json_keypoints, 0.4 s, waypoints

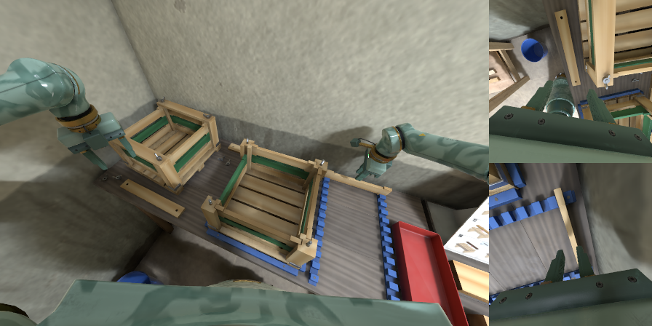R 525 -437 899, 8 -2 -100, 91 -40 8, 23. L 409 381 1082, 0 0 -100, 66 -75 0, 66. Base. Camera 122 4 1432, 64 3 -77, 5 -100 0
{"right": {"points": [516.2, -433.9, 1018.4, 505.5, -428.1, 897.0, 545.1, -445.5, 900.5]}, "left": {"points": [408.6, 381.0, 1201.8, 437.0, 349.1, 1081.7, 380.5, 413.8, 1081.8]}, "base": [0.0, 0.0, 0.000]}

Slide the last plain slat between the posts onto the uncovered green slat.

{"right": {"points": [518.8, -452.5, 1000.7, 508.3, -447.8, 879.3, 548.8, -462.8, 883.0]}, "left": {"points": [408.5, 382.1, 1201.6, 437.4, 349.6, 1081.7, 380.3, 413.8, 1081.4]}, "base": [-0.1, -0.1, 0.000]}
